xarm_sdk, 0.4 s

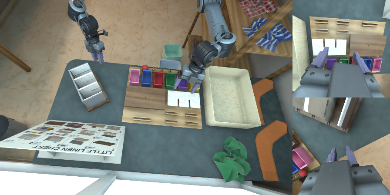R 290 -202 89, 22 14 -97, 7 -99 -13, 32. L 238 320 184, 30 3 -95, 30 -95 6, 80. Base. Camera 622 276 796, -36 -14 -92, -51 86 7
right.set_servo_cartesian([290.1, -202.2, 89.5, -172.2, -12.8, 2.1])
right.set_gripper_position(292)
left.set_servo_cartesian([238.3, 319.8, 183.9, 176.1, -17.2, 18.9])
left.set_gripper_position(723)
base.move(0.0, 0.0, 0.0)

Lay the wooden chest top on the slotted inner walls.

right.set_servo_cartesian([290.2, -202.3, 82.8, -172.2, -12.8, 2.1])
left.set_servo_cartesian([238.9, 319.9, 177.4, 176.1, -17.2, 18.9])
base.move(0.1, 0.2, 0.0)
